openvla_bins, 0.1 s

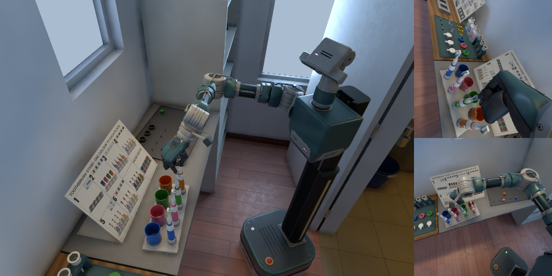R -117 120 996, -1 74 67, -82 37 -43, 0, tips 21 44 81, 17 48 125, 6 43 74, -10 40 67, -22 38 60. Base. Camera 1002, 2 -75 -66

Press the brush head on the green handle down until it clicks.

128 131 131 128 128 128 0 128 128 128 128 128 128 128 128 128 128 128 128 128 128 128 128 128 128
